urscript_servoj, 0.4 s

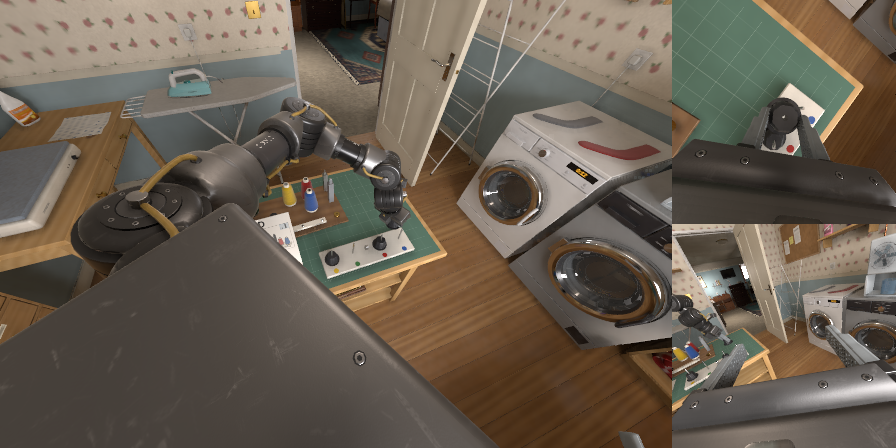R joints -36 26 40 136 -41 6 -133, 371 -360 1134, 88 47 -7, 47 -88 0, 110. L joints 77 32 -106 92 -51 -32 -40, 601 226 934, 42 -3 -91, -6 -100 0, 40. Torso joints 892. Base. Head 43 54. Camera 104 49 1578, 43 40 -81, 68 -73 0
servoj([-0.6238, 0.4581, 0.6976, 2.3728, -0.7151, 0.1121, -2.3127]) # right
rq_move(0) # right
servoj([1.3397, 0.5589, -1.8559, 1.5998, -0.8824, -0.5499, -0.7058]) # left
rq_move(162) # left
set_torso([0.892])
set_base([0.000, 0.000, 0.0000])
set_head([0.7478, 0.9452])

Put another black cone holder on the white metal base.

servoj([-0.6245, 0.4574, 0.6977, 2.3740, -0.7151, 0.1126, -2.3131]) # right
servoj([1.3207, 0.4731, -1.8555, 1.4960, -0.8425, -0.5130, -0.7900]) # left
rq_move(194) # left
set_base([0.000, 0.000, -0.0005])
set_head([0.7456, 0.9454])
